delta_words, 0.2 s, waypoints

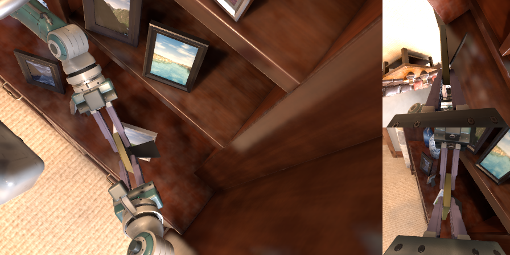R -25 655 116, -21 65 73, 89 -18 42, 14. L -45 656 159, 44 55 -71, 89 -18 42, 14. Camera 1048, 16 94 29, 99 -17 0

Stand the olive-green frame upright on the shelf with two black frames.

R open 31 L tipaway 0 close 14
